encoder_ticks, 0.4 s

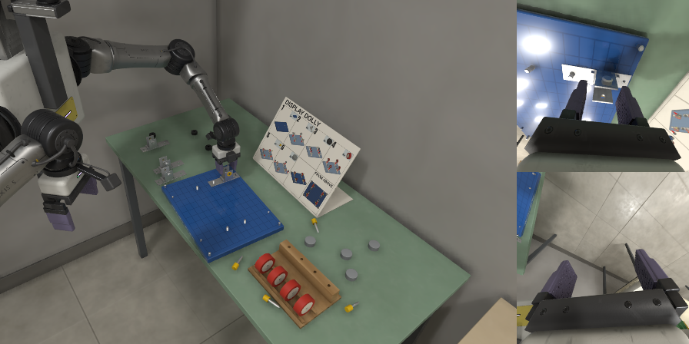R joints 97 77 -71 138 111 -106 65, 311 -323 473, 0 0 -100, 0 -100 0, 94. L joints 73 51 -110 90 77 -57 -6, 500 333 80, 0 0 -100, 78 63 0, 48. Torso joints 482. Base. Camera 710 -853 1052, -5 77 -63, 99 12 6
3154,2919,1245,3621,3316,842,2787,94,2877,2623,801,3073,2925,1395,1980,48,482,0,0,2048

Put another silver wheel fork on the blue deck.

3155,2919,1246,3620,3317,841,2787,94,2900,2739,788,3312,2833,1347,2136,52,482,0,0,2048
